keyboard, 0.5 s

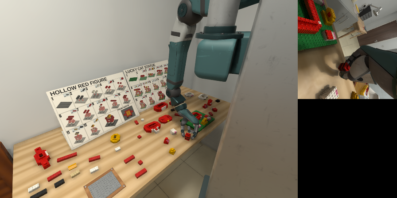R 187 512 553, -17 93 -31, 87 0 -49, 18, tips 15 24 124, 15 69 125, 6 43 74. Base. Camera 533, -1 47 88, 100 3 0

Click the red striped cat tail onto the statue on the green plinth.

> x8 thumb 0 6 0 index 0 -4 0 middle 0 0 1
